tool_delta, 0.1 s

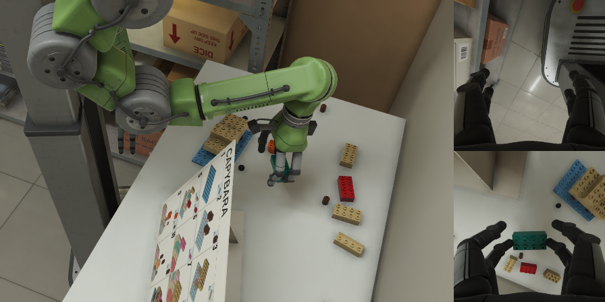R 159 880 652, -13 99 -3, -18 1 98, 74, tips 18 -45 146, 18 45 146, -18 37 147, -18 -37 147. L -251 1290 1069, -9 99 12, 8 13 -99, 126, tips 18 74 147, 18 -74 147, -18 -74 147, -18 74 147. Base. Camera 1815, 5 79 61, 100 -6 0

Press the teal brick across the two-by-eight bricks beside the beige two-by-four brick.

R514550508503500474501t500500500i500500500m500485498r500515498 B500500500
